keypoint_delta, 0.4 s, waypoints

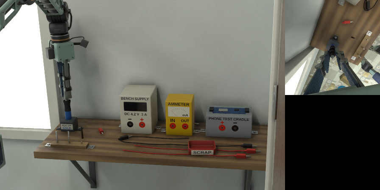R -290 521 1576, 1 100 1, 48 0 -88, 20. Base. Camera 664, -1 33 95, 100 4 0

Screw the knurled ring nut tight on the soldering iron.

R500501500531500493470501507 B500500500
